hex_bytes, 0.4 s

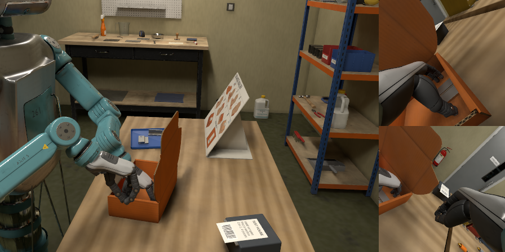R -143 496 730, 14 99 1, 99 -14 4, 0, tips 15 42 124, 22 51 126, 4 51 125. L -131 638 900, 0 100 0, -98 0 19, 79, tips 15 0 125, 22 -94 126, 4 -93 125. Base. Camera 657, 1 38 93, 100 -4 0

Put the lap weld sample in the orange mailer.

800800800800800800FFF8008008008008008008008008007FB80B6F98008008003017FF7F4800800800800800800800800800800
